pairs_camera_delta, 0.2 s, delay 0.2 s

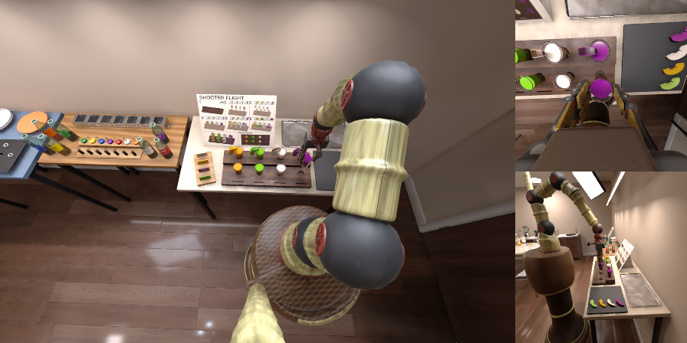R 242 -66 968, 0 44 90, 100 3 -1, 48. Camera 1034, 0 -44 -90

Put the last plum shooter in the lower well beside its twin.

position x=-1 y=+35 z=+57 rotation rx=-0.1 ry=-0.1 rz=+0.1 grip=-5
